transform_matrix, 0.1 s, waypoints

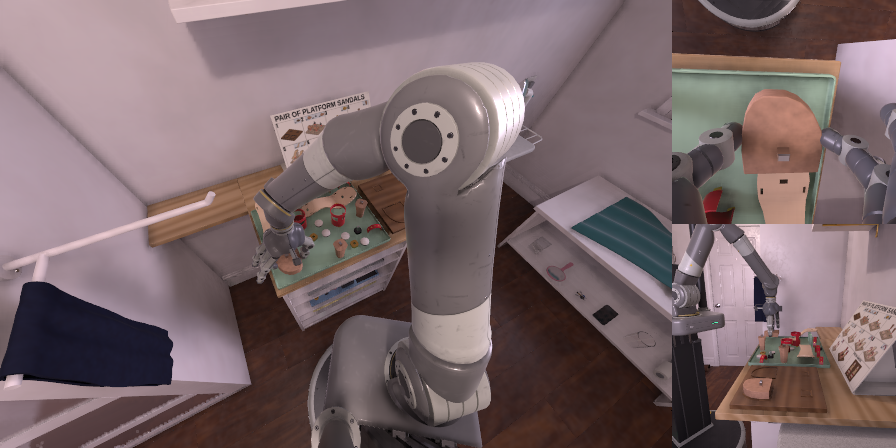R 325 370 69, -5 7 -100, -56 82 8, 73, tips 0 -51 176, 30 99 174, 0 45 178, -30 99 175. Camera 12 169 757, 56 9 -82, 15 -99 0
matrix: -0.827 -0.560 -0.052 0.325 -0.562 0.824 0.066 0.370 0.006 0.084 -0.996 0.069; gripper: 0.073; thumb: 0.000 -0.051 0.176; index: 0.030 0.099 0.174; middle: 0.000 0.045 0.178; ring: -0.030 0.099 0.175

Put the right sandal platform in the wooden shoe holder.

matrix: -0.827 -0.560 -0.053 0.349 -0.562 0.824 0.067 0.340 0.006 0.085 -0.996 0.092; gripper: 0.059; thumb: 0.000 -0.034 0.174; index: 0.030 0.096 0.176; middle: 0.000 0.022 0.174
